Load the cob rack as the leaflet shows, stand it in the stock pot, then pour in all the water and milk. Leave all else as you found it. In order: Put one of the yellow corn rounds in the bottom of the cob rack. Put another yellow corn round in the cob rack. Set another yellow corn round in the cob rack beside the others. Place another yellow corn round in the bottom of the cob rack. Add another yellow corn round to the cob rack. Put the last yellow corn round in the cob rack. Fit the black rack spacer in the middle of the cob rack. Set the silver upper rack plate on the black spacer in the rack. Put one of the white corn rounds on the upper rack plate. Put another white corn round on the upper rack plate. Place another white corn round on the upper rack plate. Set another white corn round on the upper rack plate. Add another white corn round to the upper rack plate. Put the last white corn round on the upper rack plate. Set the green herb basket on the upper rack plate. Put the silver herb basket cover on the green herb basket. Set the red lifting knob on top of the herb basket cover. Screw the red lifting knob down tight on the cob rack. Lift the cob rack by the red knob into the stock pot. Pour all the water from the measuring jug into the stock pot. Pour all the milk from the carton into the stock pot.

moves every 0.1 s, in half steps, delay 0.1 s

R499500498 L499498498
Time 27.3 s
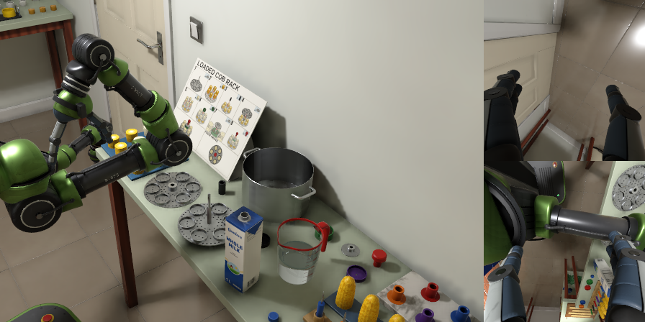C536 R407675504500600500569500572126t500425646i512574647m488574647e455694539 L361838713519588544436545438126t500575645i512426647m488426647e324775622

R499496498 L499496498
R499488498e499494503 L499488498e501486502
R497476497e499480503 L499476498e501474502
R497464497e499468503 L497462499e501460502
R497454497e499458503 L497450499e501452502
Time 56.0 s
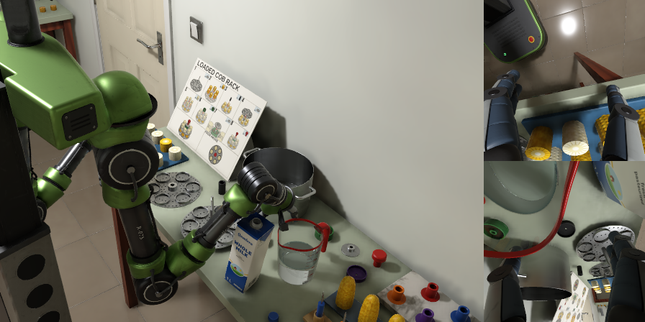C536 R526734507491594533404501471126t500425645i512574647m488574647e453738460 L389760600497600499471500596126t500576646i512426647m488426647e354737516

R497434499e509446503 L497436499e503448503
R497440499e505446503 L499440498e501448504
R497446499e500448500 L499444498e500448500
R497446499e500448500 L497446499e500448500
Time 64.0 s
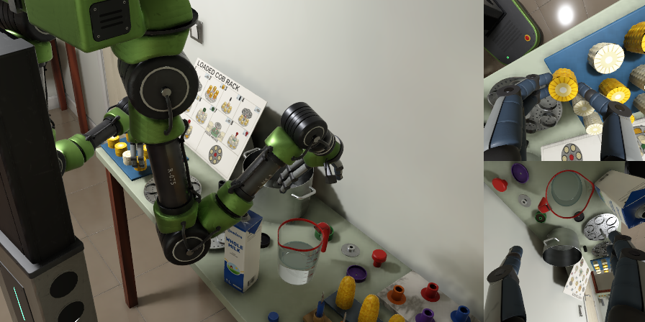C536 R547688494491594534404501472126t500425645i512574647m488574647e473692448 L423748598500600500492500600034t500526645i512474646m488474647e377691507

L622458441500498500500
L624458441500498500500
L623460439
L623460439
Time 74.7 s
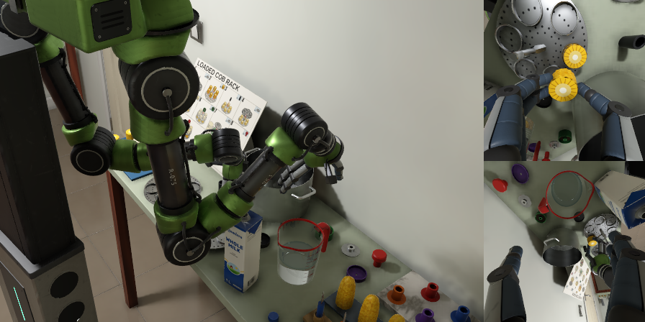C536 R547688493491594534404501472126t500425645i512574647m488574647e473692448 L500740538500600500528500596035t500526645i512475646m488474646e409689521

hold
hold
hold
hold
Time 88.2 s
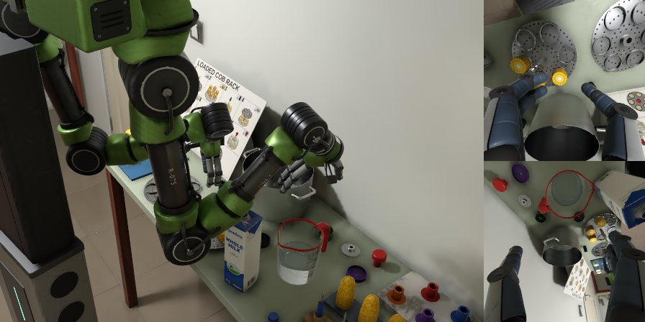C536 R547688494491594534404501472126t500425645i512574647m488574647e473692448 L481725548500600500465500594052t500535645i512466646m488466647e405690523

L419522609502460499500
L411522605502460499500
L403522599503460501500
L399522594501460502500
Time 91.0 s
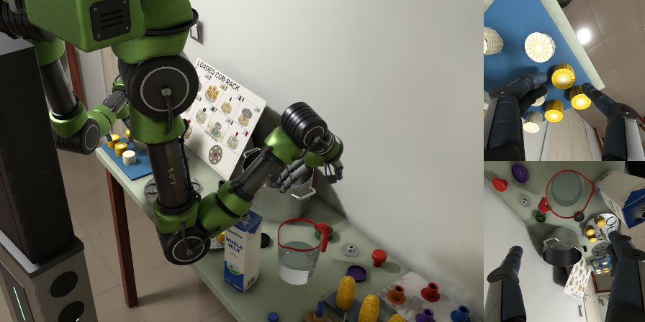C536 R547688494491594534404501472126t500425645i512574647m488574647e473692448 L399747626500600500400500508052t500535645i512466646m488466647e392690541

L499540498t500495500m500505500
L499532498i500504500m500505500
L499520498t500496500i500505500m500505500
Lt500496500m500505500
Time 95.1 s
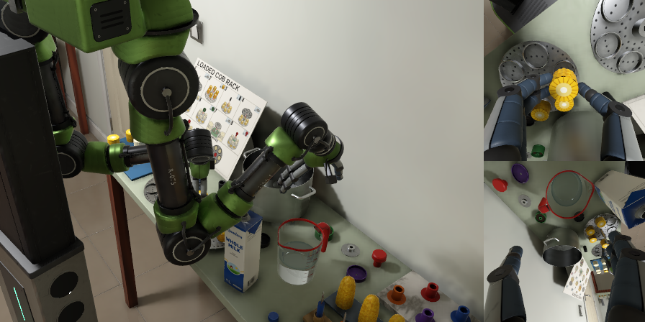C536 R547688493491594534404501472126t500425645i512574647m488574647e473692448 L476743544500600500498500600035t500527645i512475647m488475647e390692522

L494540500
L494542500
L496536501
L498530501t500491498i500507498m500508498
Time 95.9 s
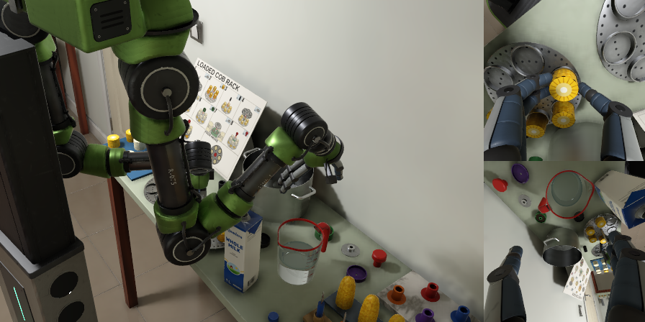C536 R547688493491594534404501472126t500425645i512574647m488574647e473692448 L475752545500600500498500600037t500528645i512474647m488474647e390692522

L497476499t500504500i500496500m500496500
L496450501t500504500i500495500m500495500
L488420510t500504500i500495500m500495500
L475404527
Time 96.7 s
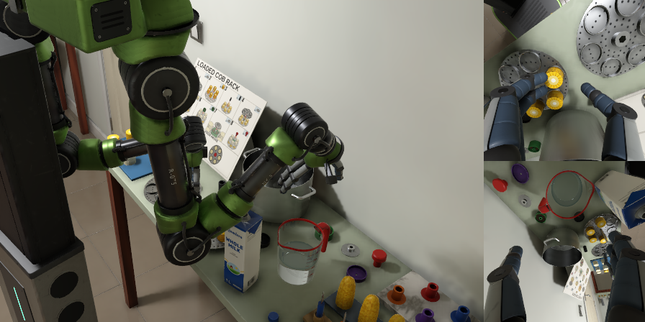C536 R547688493491594534404501472126t500425645i512574647m488574647e473692448 L469736552500600500497500600050t500534645i512467647m488467647e385692521

L406508602502494499500
L406508602
L406510601502494499500
L406508601
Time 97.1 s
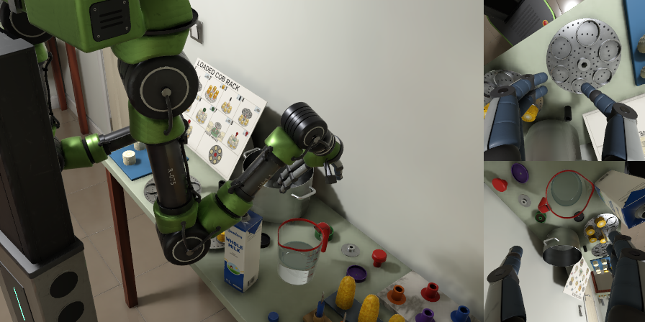C536 R547688494491594534404501472126t500425645i512574647m488574647e473692448 L453737569500600499493501600051t500534645i512467647m488466647e376691517

L406510602503496501500
L406510602503496501500
L406510602503494501500
L406510602502494499500
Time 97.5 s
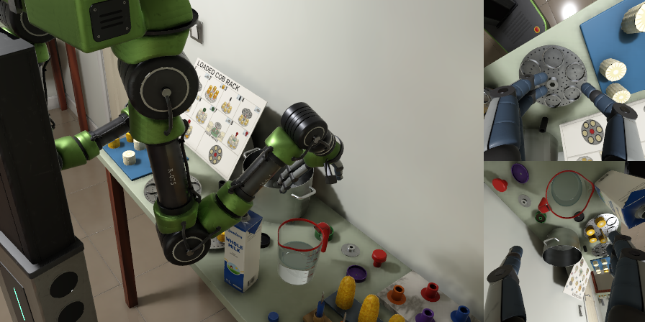C536 R547688493491594534404501472126t500425645i512574647m488574647e473692448 L437739587500600499491501600051t500534645i512467647m488466647e375691511

L407510604502494499500
L407510604
L407508604503496501500
L406508602503496501500
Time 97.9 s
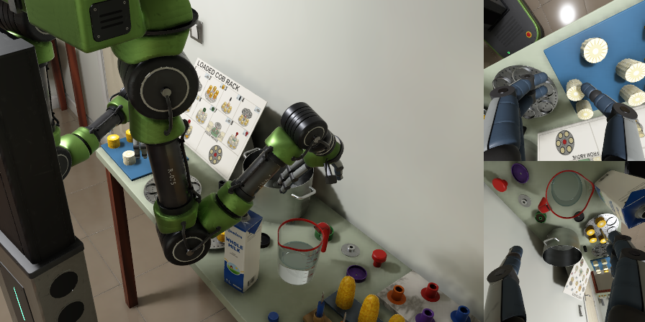C536 R547688493491594534404501472126t500425645i512574647m488574647e473692448 L421741604501600499488501599051t500534645i512467647m488466647e381692512

L406508602503494501500
L406510602501494502500
L406508602501494502500
L409508599
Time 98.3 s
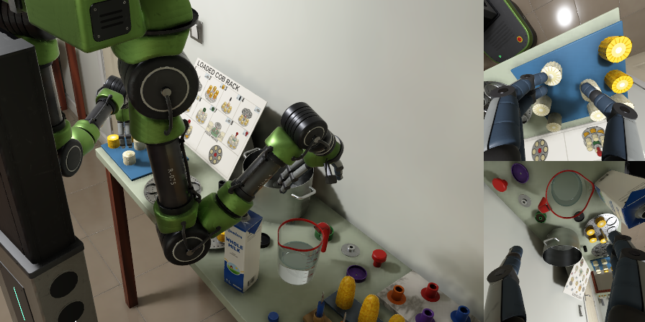C536 R547688494491594534404501472126t500425645i512574647m488574647e473692448 L405742621501600500485500599051t500534645i512467647m488466647e386692521

L424506584502496499500
L440504563
L465500536
hold
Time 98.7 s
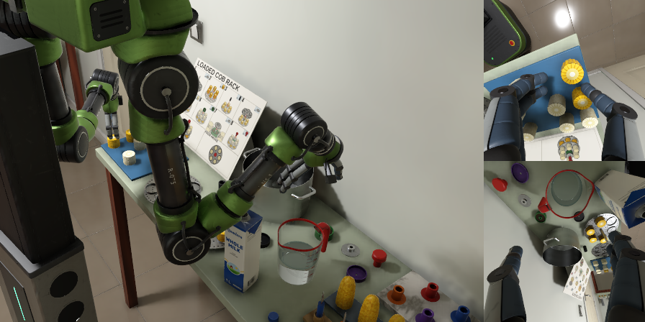C536 R547688494491594534404501472126t500425645i512574647m488574647e473692448 L392744637501600499483501598051t500534645i512467647m488466647e387691533

L496498501
L499498498
hold
hold
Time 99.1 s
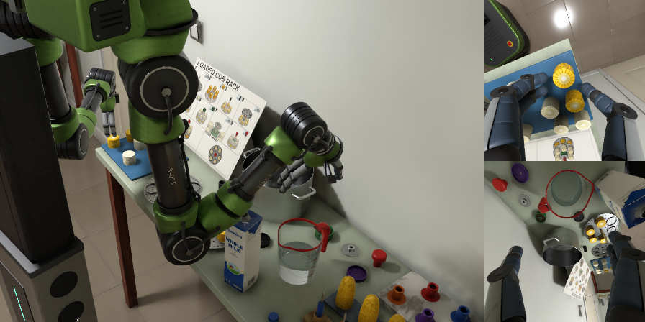C536 R547688494491594534404501472126t500425645i512574647m488574647e473692448 L390744639501600500482500598051t500534645i512467647m488466647e387691535

hold
hold
L501500497
hold
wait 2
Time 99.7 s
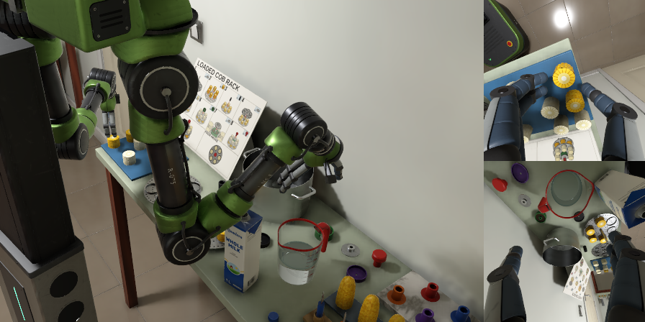C536 R547688494491594534404501472126t500425645i512574647m488574647e473692448 L390744639501600500482500598051t500534645i512467647m488466647e387691535

L499512498
L499526498501498502500
L499540498
L499544498t500496500i500504500m500504500
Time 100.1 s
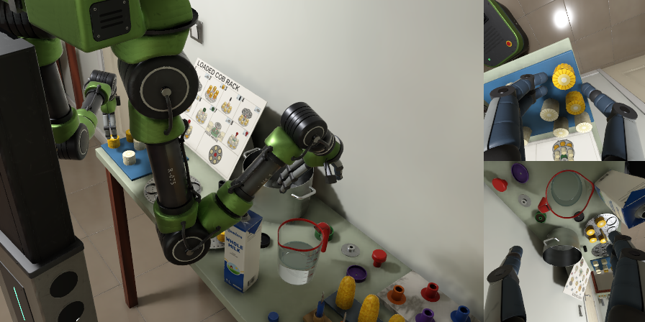C536 R547688494491594534404501472126t500425645i512574647m488574647e473692448 L390747639500600500482500598051t500534645i512467647m488466647e387691535

L497538499i500505500m500505500
L497530499t500495500i500505500m500505500
L497518499t500496500i500505500m500505500
L499508498t500496500i500505500m500505500
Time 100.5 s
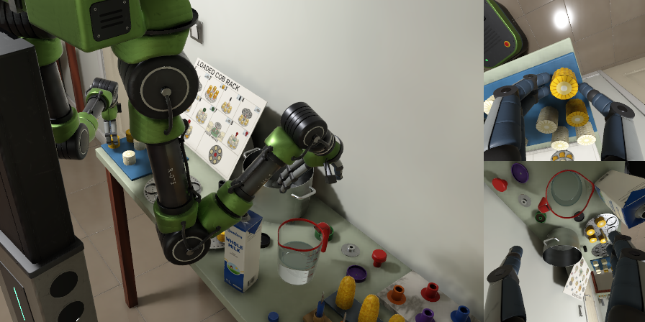C536 R547688494491594534404501472126t500425645i512574647m488574647e473692448 L390753639500600500482500598042t500530645i512471647m488471647e387691535

Lt500496500i500505500m500505500
Lt500501500i500505500m500501500
Lt500497499i500502499m500503499
L499496498t500492498i500505498m500506498
L499476498t500486496i500508497m500510497
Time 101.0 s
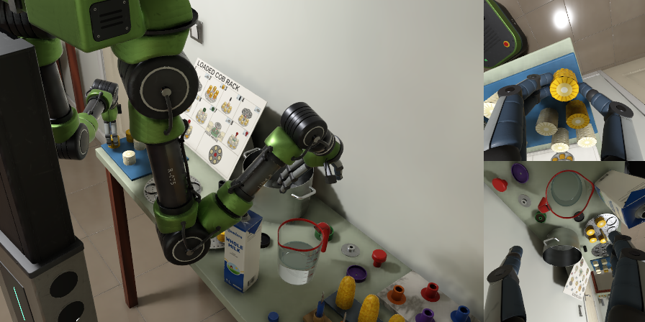C536 R547688494491594534404501472126t500425645i512574647m488574647e473692448 L390754639500600500482500598037t500529645i512475647m488474647e387691535

L502452493
L520432469500502500500i500509498m500510498
L540430439
L560450410500504500500
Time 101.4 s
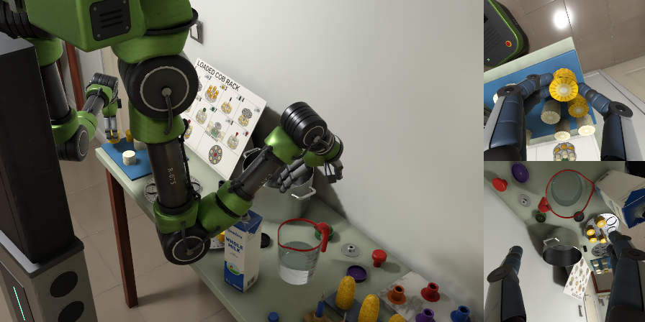C536 R547688494491594533404501472126t500425645i512574647m488574647e473692448 L392746636500600500482500598035t500527645i512475646m488474647e387691534

L572472396500504500500m500511497
L578492386500504500500
L580498385497504499500
L580502385497506499500
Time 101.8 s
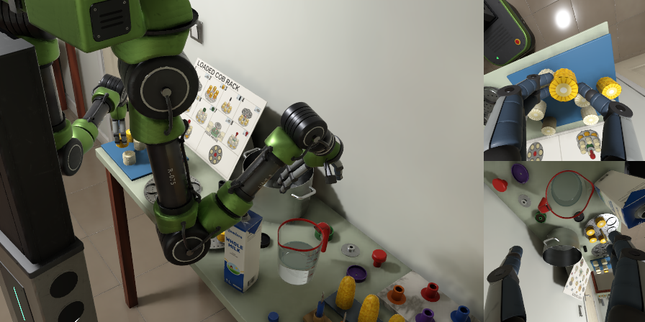C536 R547688493491594534404501472126t500425645i512574647m488574647e473692448 L404741619499600501484499599035t500527645i512475646m488474647e386692520

L580502385
L579502383499506498500
L579500383
L580500385499504498500
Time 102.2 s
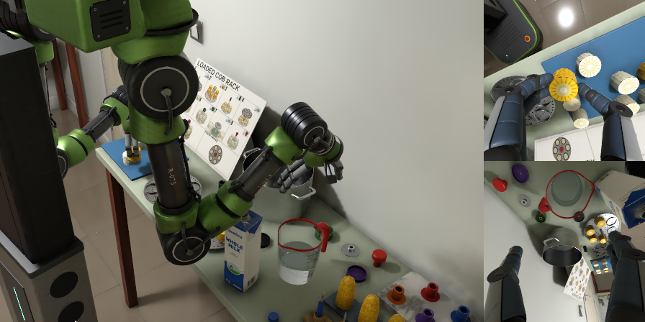C536 R547688494491594534404501472126t500425645i512574647m488574647e473692448 L418742600499600500487499599035t500527645i512475646m488474647e379691508

L580500385499504498500
L581502385497506499500
L581500385
L581502385498506501500
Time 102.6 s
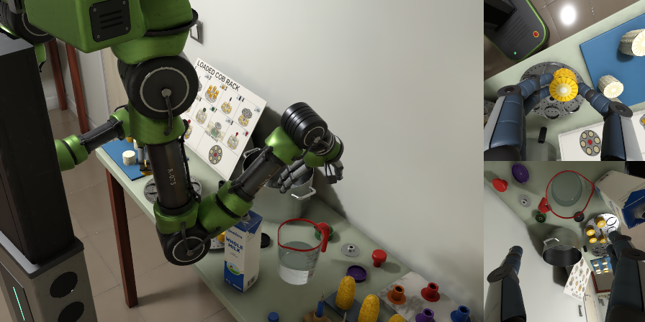C536 R547688493491594534404501472126t500425645i512574647m488574647e473692448 L432742580500600501490499600035t500527645i512475646m488474647e369689506

L580500385
L581502385497504499500
L581500383497504499500
L581500383497506499500
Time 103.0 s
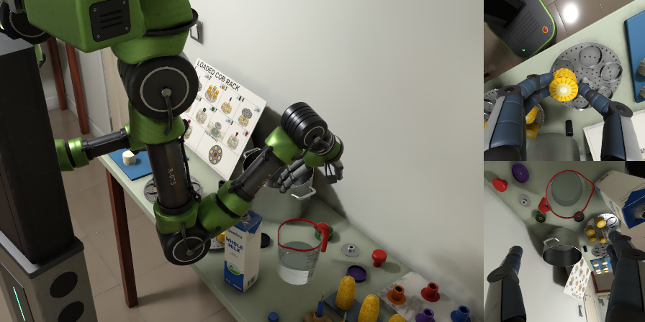C536 R547688494491594534404501472126t500425645i512574647m488574647e473692448 L446742561499600501492499600035t500527645i512475646m488474647e366690513

L581500383
L581502385497504499500
L580500387498504501500
L568500403498504501500
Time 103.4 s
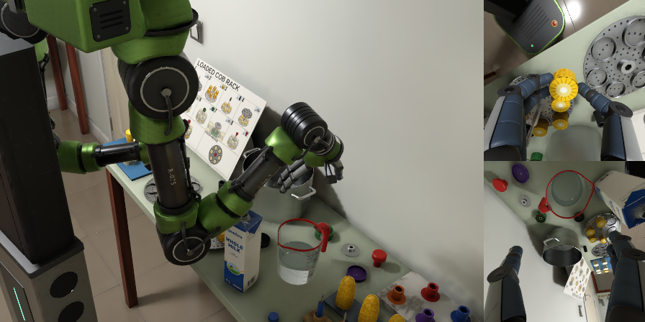C536 R547688494491594534404501472126t500425645i512574647m488574647e473692448 L460742541500600501495499600035t500527645i512475646m488474647e373691521

L552498423498504501500
L530500455
hold
hold
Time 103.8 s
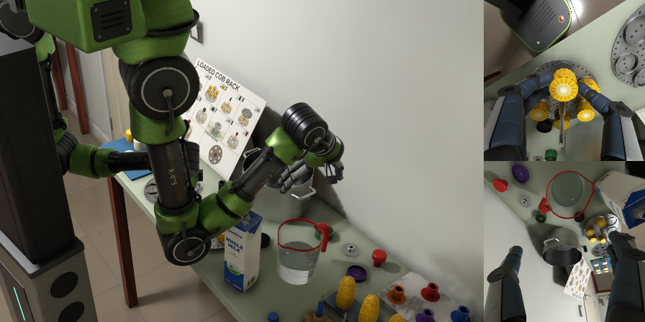C536 R547688493491594534404501472126t500425645i512574647m488574647e473692448 L469742529499600501497499600035t500527645i512475646m488474647e383692522

L497498499497500499500
hold
hold
L498516501
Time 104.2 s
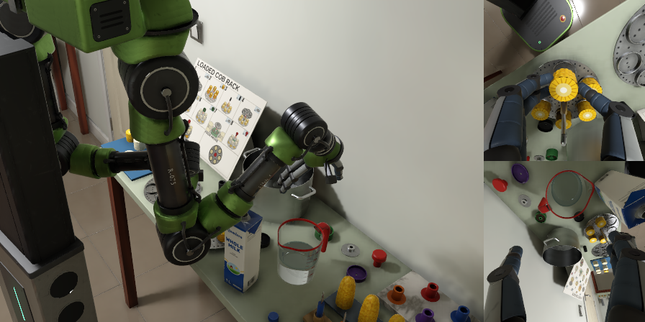C536 R547688493491594534404501472126t500425645i512574647m488574647e473692448 L469742529500600500497500600035t500527645i512475646m488474647e384692522

L498530501
L498542501
L498542501
L498538501
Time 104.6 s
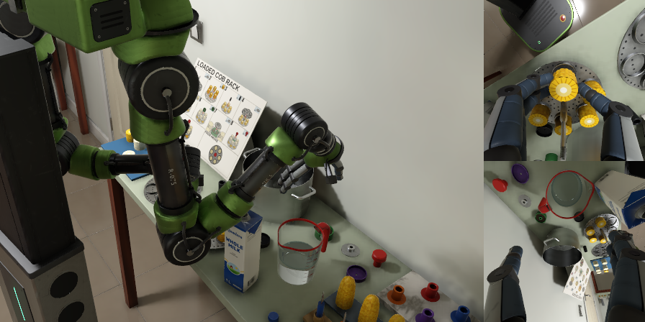C536 R547688493491594534404501472126t500425645i512574647m488574647e473692448 L469747529500600500497500600035t500527645i512475646m488474647e384692522

L497530499t500491498i500507498m500508498
L497520499t500497499i500502499m500503499
Lt500501500i500499500m500499500
Lt500502500i500498500m500498500
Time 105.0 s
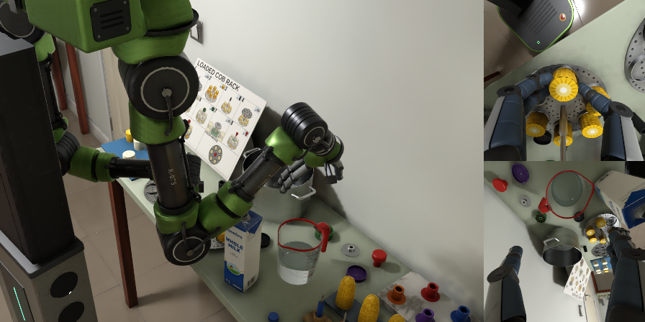C536 R547688493491594534404501472126t500425645i512574647m488574647e473692448 L469752529500600500497500600036t500528645i512475646m488474647e384692522

L498496501t500503500i500497500m500497500
L496476501t500503500i500496500m500496500
L494452506500498500500t500504500i500495500m500495500
L480434531500490500500i500495500m500495500
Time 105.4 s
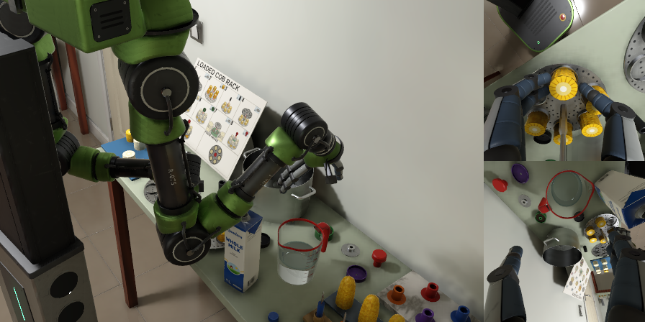C536 R547688493491594534404501472126t500425645i512574647m488574647e473692448 L469751529500600500497500600043t500531645i512471646m488470647e384692522

L465434563500478500500t500503501i500496500
L447454594502466499500
L437478614502460499500
L431496622502458499500t500501500
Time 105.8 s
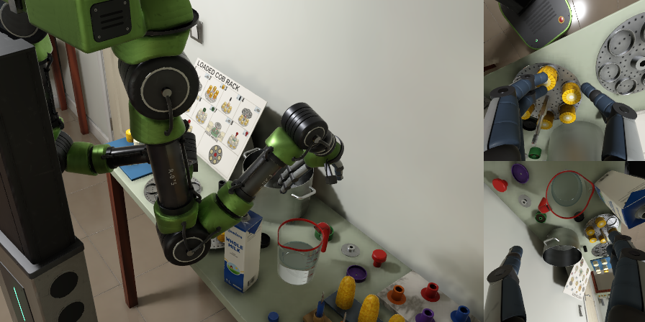C536 R547688493491594534404501472126t500425645i512574647m488574647e473692448 L463741540500600500484500599051t500534645i512467646m488466647e380692521

L432502624500456500500
L432504624500456500500
L432504626503456501500
L432504626503456501500
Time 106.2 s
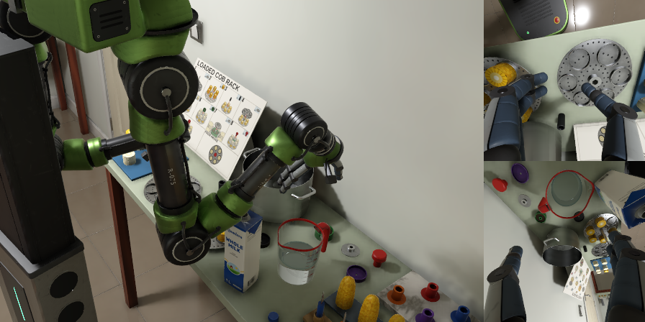C536 R547688493491594534404501472126t500425645i512574647m488574647e473692448 L451741561501600499459501591051t500535645i512467646m488466647e377692519

L432504626503456501500
L432504626502456499500
L432504624503456501500
L432502626503456501500
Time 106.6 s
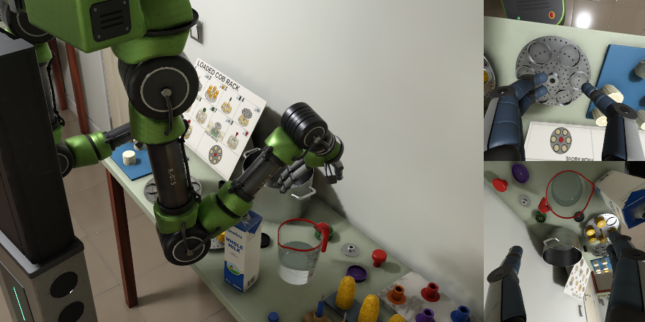C536 R547688493491594534404501472126t500425645i512574647m488574647e473692448 L440742583501600499437501578052t500535645i512467646m488466647e381692518

L432502626503456501500
L432502626503456501500
L432504626503456501500
L432504626501456502500
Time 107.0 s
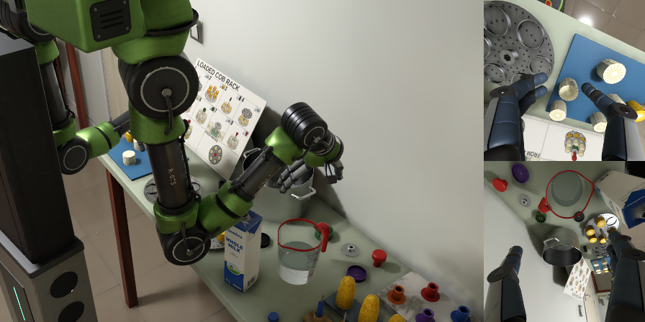C536 R547688494491594534404501472126t500425645i512574647m488574647e473692448 L428743604501600499419501559052t500535645i512467646m488466647e388692524

L433504628501456502500
L432502626503456501500
L432502626503456501500
L432502624502456499500
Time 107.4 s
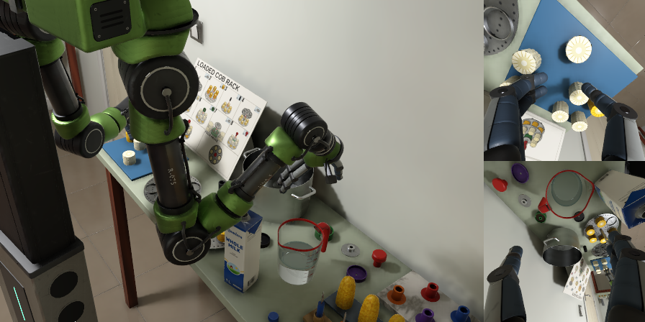C536 R547688494491594534404501472126t500425645i512574647m488574647e473692448 L417743625500600499407500536052t500535645i512467646m488466647e395690539

L435500621500458500500
L443500601502464499500
L457500578503472501500
L474500544503484501500
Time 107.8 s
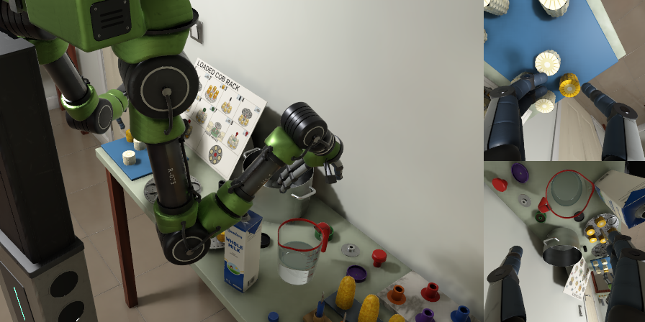C536 R547688494491594534404501472126t500425645i512574647m488574647e473692448 L406744645501600499401501513052t500535645i512467646m488466647e398684559

hold
L496496501500498500500
L499496498
hold
